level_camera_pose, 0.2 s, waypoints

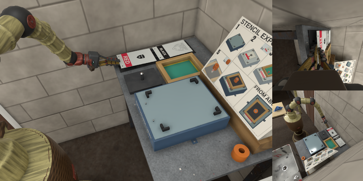R -187 765 967, 88 38 27, 37 -92 10, 2. Base. Camera 800, -6 73 68, 100 9 0
R453691492588538527537408510002 B500500500

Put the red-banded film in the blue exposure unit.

R453686491592528528527404507000
